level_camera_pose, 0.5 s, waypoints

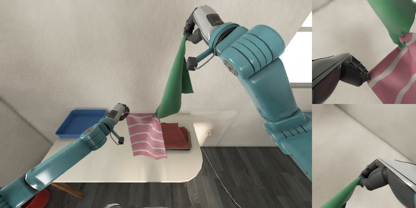R 104 90 427, -18 53 83, -11 -85 52, 0, tips 15 46 121, 22 55 126, 6 54 124. L -157 454 432, 18 74 65, -19 67 -72, 0, tips 19 -42 124, 20 -55 125, 6 -47 122. Base. Head 0 42. Camera 1011, 0 67 74, 100 0 0
R526522357482553583489415552000t500500500i500500500m500500500 L461613358518574565481567428000t500500500i500500500m500500500 B500500500 E500500

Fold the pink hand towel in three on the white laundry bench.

Rt506529482i498475486m499490494 L461613358517574565480567428000t502465480i499526487m499505497
